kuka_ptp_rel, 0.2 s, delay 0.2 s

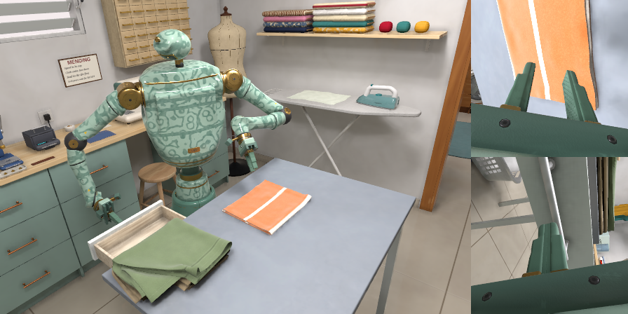R joints -1 62 -74 70 -103 -80 110, 258 -393 744, 85 48 -20, 17 10 98, 0. L joints 30 53 -60 142 40 -107 16, 389 205 936, 67 1 -74, -74 1 -67, 34. Torso joints 365. Base. Camera 1551 -289 1598, -85 30 -43, 36 93 -5

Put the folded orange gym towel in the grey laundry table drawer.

R: PTP_REL {A1 -0.95, A2 2.97, A3 0.31, A4 4.72, A5 1.55, A6 1.73, A7 -1.78}
R: GRIP(8.0)
L: PTP_REL {A1 1.09, A2 0.21, A3 0.24, A4 -0.56, A5 1.56, A6 0.77, A7 -1.63}
L: GRIP(37.0)
